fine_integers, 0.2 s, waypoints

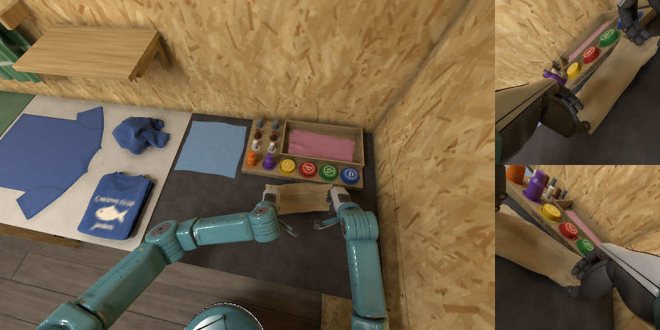R 693 -138 36, 3 1 -100, 95 30 3, 25, tips 15 26 124, 21 66 125, 4 66 125. L 607 38 34, 3 1 -100, -95 -32 -4, 26, tips 15 -25 124, 21 -67 126, 4 -67 125. Base. Camera 373 -38 781, 40 27 -88, 46 -89 -6
69278,-13831,3568,18469,25175,421,2455,1512,2643,12430,2106,6559,12531,419,6636,12540,60720,3841,3418,-25257,18185,-307,2645,1527,-2547,12437,2092,-6661,12561,395,-6724,12524,0,0,0

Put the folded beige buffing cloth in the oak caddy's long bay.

69447,-14086,3609,18182,25369,392,2375,1513,2742,12425,2106,6622,12527,420,6708,12528,60245,3408,3434,-25468,17918,-318,1726,1531,-2999,12356,2091,-6348,12479,393,-6608,12475,62,4,0
